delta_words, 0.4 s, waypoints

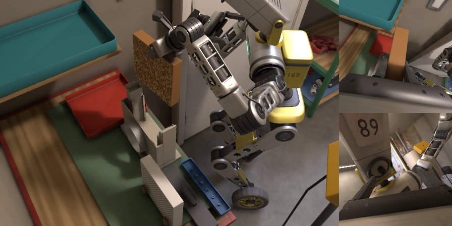R 237 842 1071, 66 -35 -67, -59 32 -74, 110. L -44 761 860, -47 75 47, 75 5 66, 38. Base. Camera 1197, 0 78 62, 100 0 0

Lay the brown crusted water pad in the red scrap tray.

R right 0 L right 13 down 29 away 76 tipnear 3 ccw 6 tipleft 3 close 6 B500500500
